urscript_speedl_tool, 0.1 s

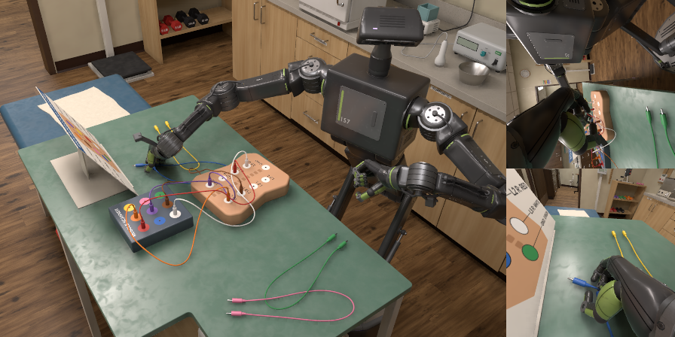R -365 1093 1373, -45 89 -5, -10 1 99, 9, tips 18 30 106, 18 64 107, 6 43 74, -10 40 66, -22 39 60. L 291 901 1035, -74 68 4, -5 1 -100, 12, tips 18 -28 106, 18 -66 107, 7 -44 74, -10 -41 66, -21 -39 60. Base. Camera 1989, 1 62 78, 100 -1 0

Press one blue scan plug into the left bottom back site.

speedl(in_tool([0.000, 0.000, 0.000, 0.00, 0.00, 0.00]), a=5) # right
rq_move(229) # right
set_thumb([0.000, 0.000, 0.000]) # right
set_index([0.000, 0.000, 0.000]) # right
set_middle([0.000, 0.000, 0.000]) # right
set_ring([0.000, 0.000, 0.000]) # right
set_little([0.000, 0.000, 0.000]) # right
speedl(in_tool([0.000, 0.000, 0.000, 0.00, 0.00, 0.00]), a=5) # left
rq_move(223) # left
set_thumb([0.000, 0.000, 0.000]) # left
set_index([0.000, 0.000, 0.000]) # left
set_middle([0.000, 0.000, 0.000]) # left
set_ring([0.000, 0.000, 0.000]) # left
set_little([0.000, 0.000, 0.000]) # left
set_base([0.000, 0.000, 0.00])
